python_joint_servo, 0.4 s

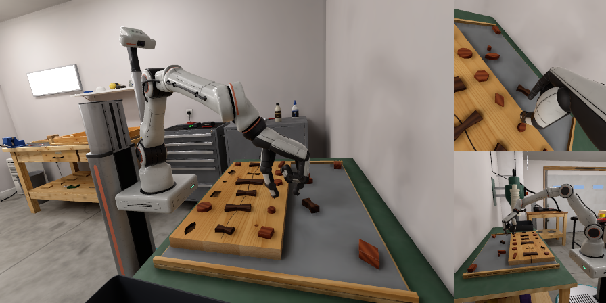R joints 34 29 78 19 65 -89, 682 -268 90, -1 0 -100, 93 36 -1, 21, tips 22 36 177, 22 96 178, 9 62 105, -14 57 94, -30 55 84. Torso joints 394. Base. Camera 727 -876 369, -31 92 -25, 95 29 -10
arm.servo_j([0.586, 0.502, 1.369, 0.326, 1.142, -1.555])
arm.gripper.move(0.021)
arm.move_thumb(0.022, 0.036, 0.177)
arm.move_index(0.022, 0.096, 0.178)
arm.move_middle(0.009, 0.062, 0.105)
arm.move_ring(-0.014, 0.057, 0.094)
arm.move_little(-0.030, 0.055, 0.084)
torso.move(0.394)
base.move(0.000, 0.000, 0.000)

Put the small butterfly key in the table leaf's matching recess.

arm.servo_j([0.504, 0.627, 1.232, 0.385, 1.137, -1.589])
arm.move_index(0.021, 0.095, 0.178)
arm.move_middle(0.009, 0.062, 0.106)
